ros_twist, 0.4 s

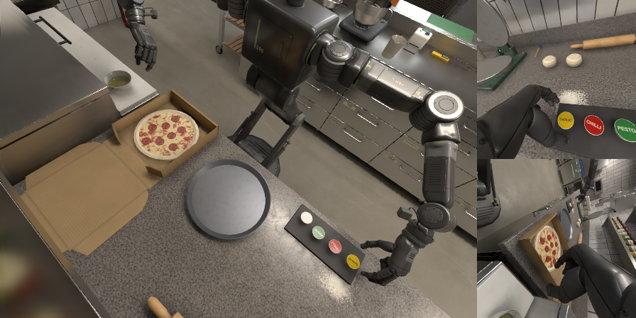R 419 -326 164, 52 8 -85, -15 99 0, 21, tips 15 22 124, 15 72 125, 6 43 75, -10 40 66, -21 39 60. L 346 702 78, 22 -34 -91, -83 -55 0, 64, tips 15 -7 125, 24 -86 126, 6 -86 125, -10 -40 67, -21 -39 60. Base. Camera 744 431 765, -44 -29 -85, -70 70 12

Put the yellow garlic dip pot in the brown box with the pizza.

right_twist: {linear: {x: 0.003, y: 0.001, z: -0.002}, angular: {x: 0.00, y: 0.00, z: 0.00}}
right_gripper: {position: 0.021}
right_thumb: {thumb_x: 0.000, thumb_y: 0.000, thumb_z: 0.000}
right_index: {index_x: 0.000, index_y: 0.000, index_z: 0.000}
right_middle: {middle_x: 0.000, middle_y: 0.000, middle_z: 0.000}
right_ring: {ring_x: 0.000, ring_y: 0.000, ring_z: 0.000}
right_little: {little_x: 0.000, little_y: 0.000, little_z: 0.000}
left_twist: {linear: {x: 0.005, y: -0.004, z: -0.002}, angular: {x: 0.00, y: 0.00, z: 0.00}}
left_gripper: {position: 0.064}
left_thumb: {thumb_x: 0.000, thumb_y: 0.000, thumb_z: 0.000}
left_index: {index_x: 0.000, index_y: 0.000, index_z: 0.000}
left_middle: {middle_x: 0.000, middle_y: 0.000, middle_z: 0.000}
left_ring: {ring_x: 0.000, ring_y: 0.000, ring_z: 0.000}
left_little: {little_x: 0.000, little_y: 0.000, little_z: 0.000}
cmd_vel: {linear: {x: 0.000, y: 0.000}, angular: {z: 0.000}}
